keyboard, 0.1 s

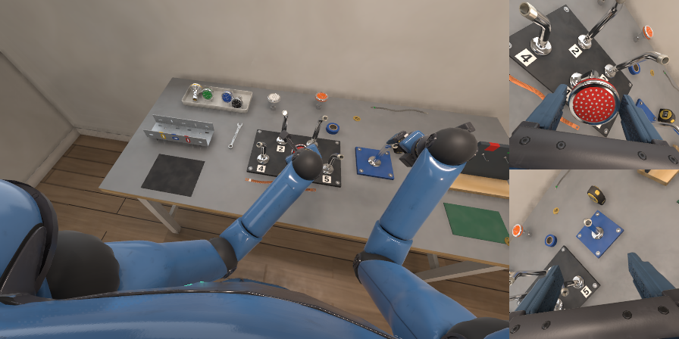R 448 513 396, 27 79 55, 66 26 -71, 94. L 159 599 457, 14 71 69, 86 -43 27, 76. Base. Camera 799, 0 84 55, 100 0 0

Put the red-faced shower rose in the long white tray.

L> x22
